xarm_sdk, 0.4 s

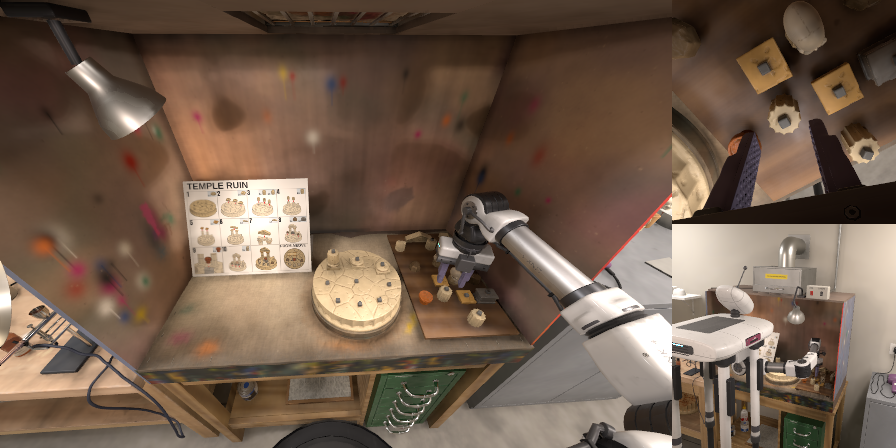R 635 -323 961, 0 0 -100, -34 -94 0, 42. Base. Head -2 36. Camera 257 -3 1433, 80 -3 -59, -4 -100 0
arm.set_servo_cartesian([634.9, -322.6, 960.9, -179.9, 0.3, -19.6])
arm.set_gripper_position(321)
base.move(0.0, 0.0, 0.0)
head.move(-2.2, 36.5)

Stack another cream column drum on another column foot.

arm.set_servo_cartesian([634.8, -322.6, 920.9, -179.9, 0.3, -19.1])
